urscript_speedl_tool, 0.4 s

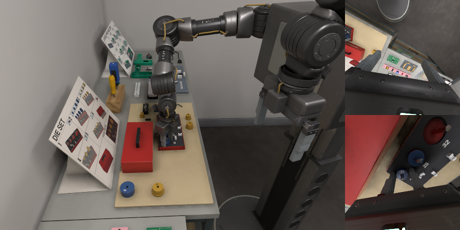R -11 712 780, 0 100 0, 60 0 80, 38. L 230 334 388, 0 100 0, 32 0 -95, 110. Base. Camera 755, 1 59 81, 100 -2 0

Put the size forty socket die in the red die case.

speedl(in_tool([0.001, -0.007, -0.040, 0.01, 0.01, -0.06]), a=5) # right
rq_move(167) # right
speedl(in_tool([0.000, 0.000, 0.000, 0.00, 0.00, 0.00]), a=5) # left
rq_move(0) # left
set_base([0.000, 0.000, 0.000])
